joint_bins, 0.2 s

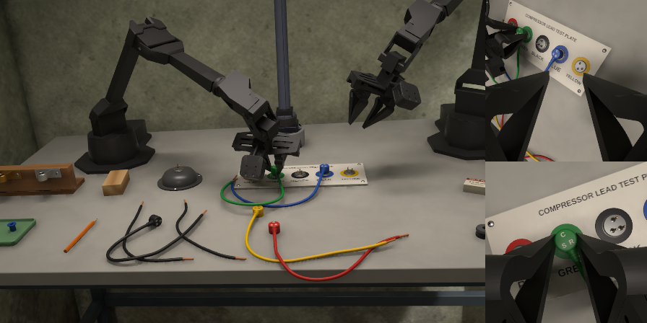R joints 58 39 75 29 79 64, 230 -18 26, -49 10 -87, 26 97 -3, 21. L joints 46 -11 126 31 52 51, 230 177 131, -10 -48 -87, -40 82 -40, 36. Camera 1382 81 511, -92 -14 -37, -11 99 -9

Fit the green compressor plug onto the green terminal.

126 124 136 133 120 117 43 128 128 128 128 128 128 139
